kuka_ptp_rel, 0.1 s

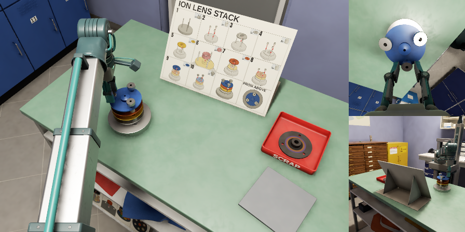R joints -33 102 164 164 0 -102 91, 696 419 143, 0 0 -100, -85 -53 0, 37. Torso joints 574. Camera 273 -124 845, 50 36 -78, 55 -83 -3

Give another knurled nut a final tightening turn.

PTP_REL {A1 -0.01, A2 0.28, A3 0.4, A4 0.4, A5 -0.03, A6 -0.27, A7 -9.11}
